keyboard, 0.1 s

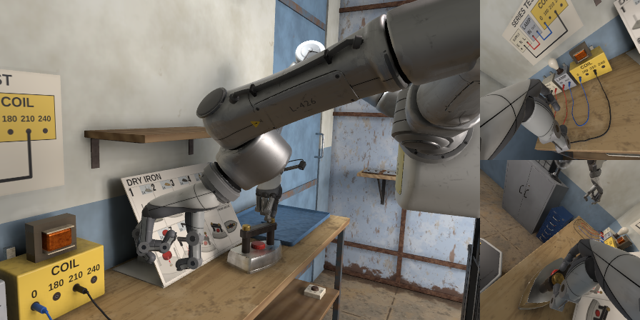R 103 327 1074, 0 100 0, -36 0 -93, 17, tips 16 28 122, 18 74 123, 7 47 80, -11 43 71. L -111 239 535, -16 99 -4, 98 16 -12, 19, tips 16 -26 122, 17 -75 123, 6 -47 80, -11 -43 71. Base. Camera 448, 0 13 99, 100 -3 0

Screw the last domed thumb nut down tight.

R> d1 q1 x1 L> w1
